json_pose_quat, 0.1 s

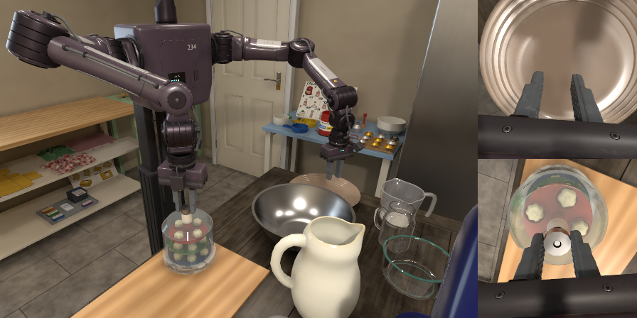R 454 -241 169, 0 0 -100, 82 57 0, 28. L 557 326 89, 0 0 -100, -34 -94 0, 30. Base. Camera 1023 -602 618, -65 63 -43, 70 72 0
{"right": {"position": [0.454, -0.241, 0.169], "rotation": [0.002, -0.461, -0.887, 0.001], "gripper": 0.028}, "left": {"position": [0.557, 0.326, 0.089], "rotation": [0.001, 0.985, -0.174, 0.001], "gripper": 0.030}, "base": [0.000, 0.000, 0.000]}

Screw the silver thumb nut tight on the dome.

{"right": {"position": [0.453, -0.241, 0.168], "rotation": [0.003, -0.502, -0.865, 0.002], "gripper": 0.022}}
